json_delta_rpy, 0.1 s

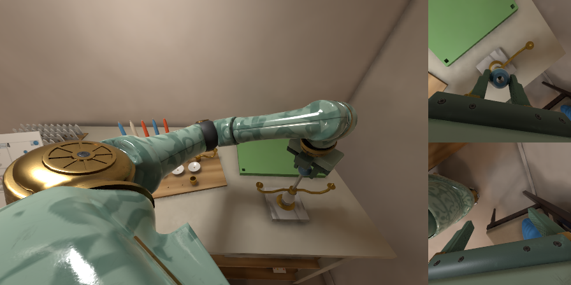R 304 -399 771, 0 0 -100, 58 -82 0, 110. L 519 119 1021, 31 -1 -95, -5 -100 0, 38. Base. Head 50 41. Camera 118 65 1389, 48 58 -66, 77 -64 0

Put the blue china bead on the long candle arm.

{"left": {"position": {"x": -0.4, "y": 0.0, "z": -0.7}, "grip": 0.30}}
